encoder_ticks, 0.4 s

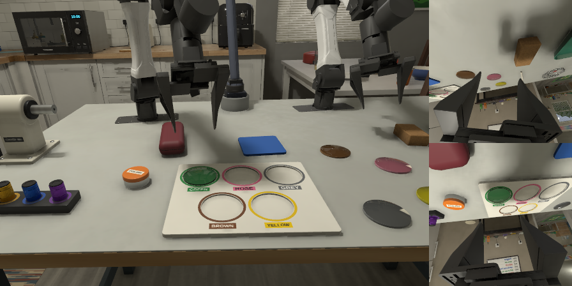R joints 25 1 114 28 103 17, 417 -162 919, 62 4 -78, -7 100 0, 75. L joints 2 -26 136 37 88 -30, 315 309 909, 54 -5 -84, 46 85 25, 75. Camera 914 -179 1102, -91 10 -41, 12 99 -3
2333,2060,3346,2372,3221,2239,75,2068,1748,3597,2472,3050,1708,75

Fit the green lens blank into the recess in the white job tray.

done
